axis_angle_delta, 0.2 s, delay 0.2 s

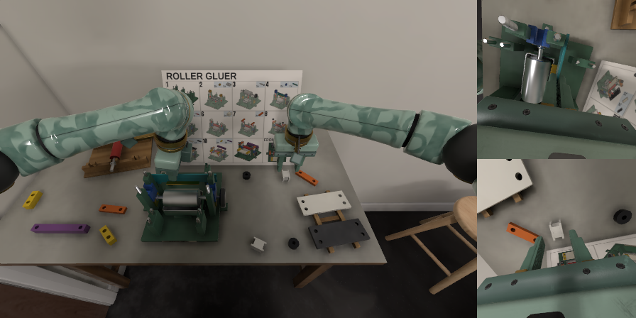R 555 -155 55, 0 0 -100, 0 100 0, 44. L 487 174 108, 0 20 -98, 100 1 0, 3. Base. Head 0 49. Camera 168 0 535, 66 0 -75, 0 -100 0

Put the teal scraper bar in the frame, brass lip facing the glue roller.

right position: 0.0 0.0 0.0
left position: -0.2 0.1 -1.6; rotation: -0.90 0.14 -0.41 0.2; gripper: 0.0
base: 0.0 0.0 0.0
